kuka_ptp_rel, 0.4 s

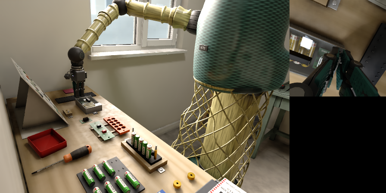R joints 105 44 43 93 -79 -54 -159, 780 -342 65, 1 -1 -100, 34 -94 1, 8. Torso joints 749. Base. Camera 872 729 484, -41 -83 -38, -91 42 6

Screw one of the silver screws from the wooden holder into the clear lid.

PTP_REL {A1 -0.31, A2 -0.19, A3 -0.11, A4 -0.16, A5 -0.06, A6 0.33, A7 0.08}
GRIP(0.0)
